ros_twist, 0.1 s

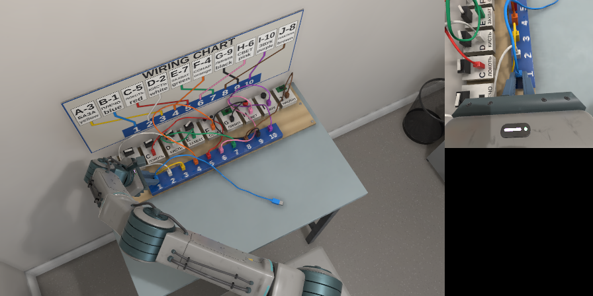R 596 197 54, 0 -59 -81, -100 -1 0, 14. Base. Camera 41 237 1358, 39 -20 -90, -44 -90 1

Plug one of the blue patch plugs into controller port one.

twist: {linear: {x: 0.000, y: 0.000, z: 0.000}, angular: {x: 0.00, y: 0.00, z: 0.00}}
gripper: {position: 0.000}
cmd_vel: {linear: {x: 0.000, y: 0.000}, angular: {z: 0.00}}
